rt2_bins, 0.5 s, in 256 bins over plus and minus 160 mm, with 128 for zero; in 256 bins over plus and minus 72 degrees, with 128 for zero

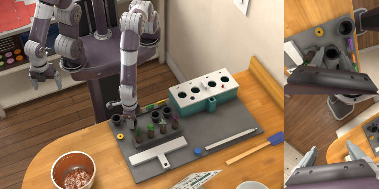R 183 -335 260, 0 0 -100, 42 91 0, 94. L 383 -34 76, 0 0 -100, -87 49 0, 49. Base. Camera 1378 -324 1519, -60 21 -77, 38 92 -5

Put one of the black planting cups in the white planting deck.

0 128 128 128 128 128 128 0 124 191 183 128 128 128 150 128 128 128
